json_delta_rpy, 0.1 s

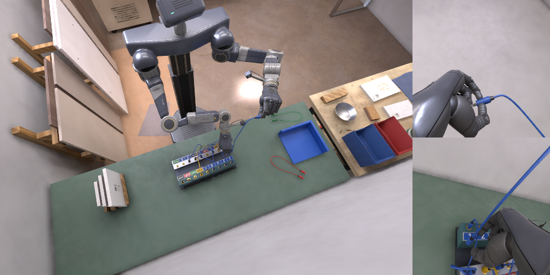R 559 104 1013, 18 18 -97, 89 -46 8, 15, tips 15 26 124, 15 68 126, 6 44 74, -10 40 66, -22 39 59. L 585 175 1433, 68 -47 -56, -50 26 -83, 2, tips 18 -34 106, 18 -56 108, 7 -46 62, -10 -43 55, -22 -42 51. Base. Camera 821 -166 2131, -32 13 -94, 35 94 1

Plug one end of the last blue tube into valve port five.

{"right": {"position": {"x": 2.1, "y": 3.4, "z": 0.4}}, "left": {"position": {"x": 0.0, "y": 0.3, "z": -0.1}, "grip": 0.00}}
